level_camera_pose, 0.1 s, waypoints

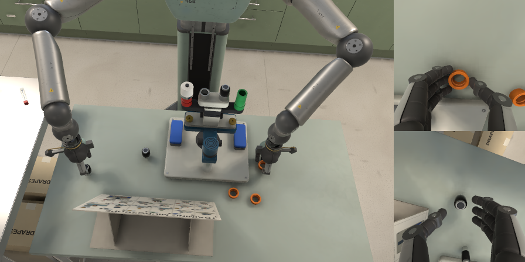R -359 1098 550, 0 100 0, -33 0 95, 49, tips 0 -34 145, 23 33 146, 0 33 146, -23 32 146. L 320 1160 596, -1 100 0, -4 0 -100, 36, tips 0 26 145, 23 -21 146, 0 -27 147, -23 -21 146. Base. Camera 1182, 4 84 54, 100 -5 0
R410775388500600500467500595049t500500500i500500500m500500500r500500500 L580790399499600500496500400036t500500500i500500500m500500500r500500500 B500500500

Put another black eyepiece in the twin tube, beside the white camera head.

R410783388500600500467500595049i500499500 L580790399501600500496500400022t500495499m500506498r500499500
